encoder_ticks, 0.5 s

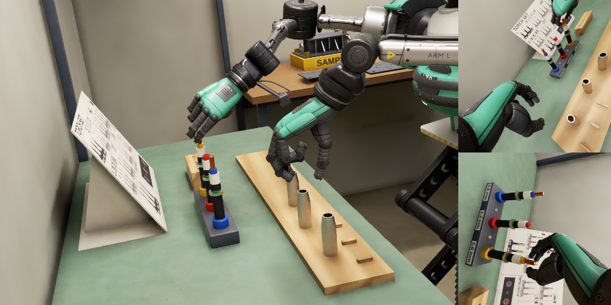R joints 111 33 -105 97 46 -56 17, 646 -87 166, 55 -45 -71, 64 77 0, 18, tips 15 30 125, 23 64 125, 6 64 125, -10 40 66, -22 39 59. L joints 125 74 -110 105 98 -58 1, 523 289 180, 0 1 -100, -87 50 1, 34, tips 15 -22 124, 24 -71 125, 6 -71 125, -10 -40 66, -21 -39 59. Torso joints 250. Base. Camera 774 1106 519, -15 -93 -32, -97 20 -12
3306,2429,854,3150,2576,1417,2238,18,15,30,125,23,64,125,6,64,125,-10,40,66,-22,39,59,3465,2888,799,3248,3164,1387,2061,34,15,-22,124,24,-71,125,6,-71,125,-10,-40,66,-21,-39,59,250,0,0,2048

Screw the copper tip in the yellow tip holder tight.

3304,2430,854,3149,2584,1422,2229,11,15,36,123,23,62,124,6,61,124,-10,40,65,-21,39,59,3465,2887,799,3248,3164,1387,2061,34,15,-22,124,24,-72,125,6,-71,125,-10,-41,65,-22,-39,59,250,0,0,2048
